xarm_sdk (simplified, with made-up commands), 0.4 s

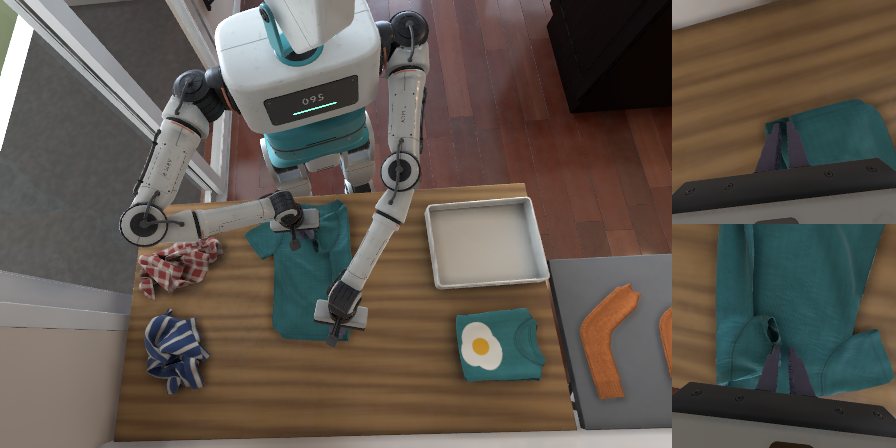R 305 -114 823, 2 8 -100, -23 -97 -9, 15. L 610 -105 824, 24 -21 -95, -43 -90 9, 11. Base. Camera 645 -39 1899, -31 2 -95, 27 96 -7
right.set_servo_cartesian([304.9, -114.5, 822.9, -175.0, -0.1, -13.1])
right.set_gripper_position(103)
left.set_servo_cartesian([609.8, -104.7, 823.9, 174.7, -17.7, -23.7])
left.set_gripper_position(75)
base.move(0.0, 0.0, 0.0)

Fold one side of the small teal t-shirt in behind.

right.set_servo_cartesian([299.3, -134.8, 823.0, -179.8, -0.3, -13.2])
right.set_gripper_position(156)
left.set_servo_cartesian([605.2, -121.6, 824.4, 169.9, -17.7, -22.2])
left.set_gripper_position(141)
